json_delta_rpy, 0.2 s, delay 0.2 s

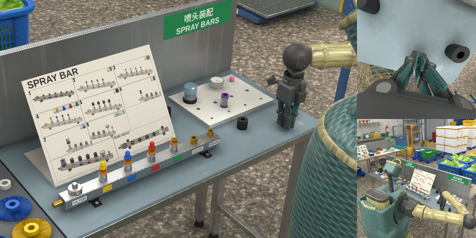R 485 -351 27, 0 0 -100, -14 -99 0, 7. Base. Camera -344 1092 1050, 56 -63 -54, -72 -69 4

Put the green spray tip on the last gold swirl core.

{"arm": {"position": {"x": 12.2, "y": 33.5, "z": 17.6}, "grip": 0.03}, "base": {"forward": 0.1, "left": 0.0, "turn_left": 0.0}}
